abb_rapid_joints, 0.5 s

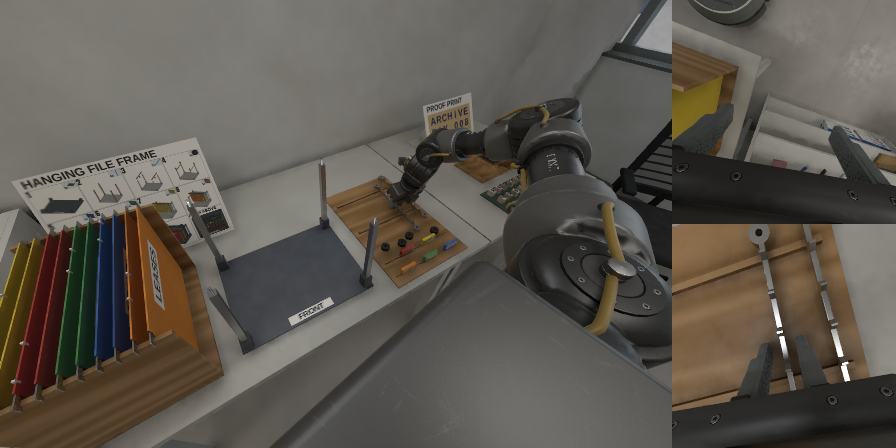R joints 89 70 -122 79 -39 -1 -68, 516 -633 19, 33 -6 -94, -20 -98 0, 28. L joints -25 127 28 120 -70 27 142, 409 442 302, 0 0 -100, 0 100 0, 110. Torso joints 702. Base. Head -38 47. Camera 113 -49 640, 54 -42 -73, -62 -79 0
T_ROB_R: MoveAbsJ [88.8,70.3,-122.0,78.5,-38.9,-1.4,-67.7], vmax, fine, tool0;
T_ROB_R: g_MoveTo 28.1;
T_ROB_L: MoveAbsJ [-24.8,127.2,27.8,120.2,-69.9,27.3,142.1], vmax, fine, tool0;
T_ROB_L: g_MoveTo 110.0;
Set_torso [702.3];
Set_base [0.0,0.0,0.0];
Set_head [-38.0,47.0];

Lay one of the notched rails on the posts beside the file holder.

T_ROB_R: MoveAbsJ [87.7,69.8,-122.1,77.8,-37.9,-1.2,-67.7], vmax, fine, tool0;
